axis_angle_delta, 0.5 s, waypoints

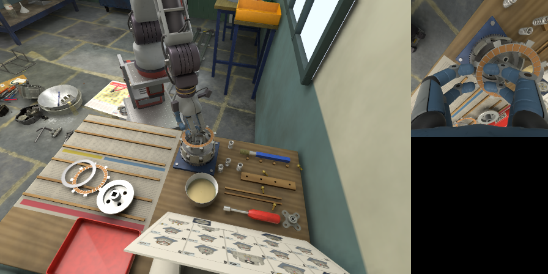R 795 -2 103, 15 2 -99, 97 17 15, 14, tips 19 -16 130, 18 14 130, -18 15 131, -18 -16 131. Camera 1223 -175 626, -56 31 -77, 43 90 5

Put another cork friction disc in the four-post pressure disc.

position: 0.1 0.1 -0.2; rotation: 0.54 -0.79 -0.29 0.5; gripper: 0.0; thumb: 0.0 0.2 -0.1; index: 0.0 -0.4 -0.1; middle: 0.0 -0.5 -0.2; ring: 0.0 0.6 -0.3
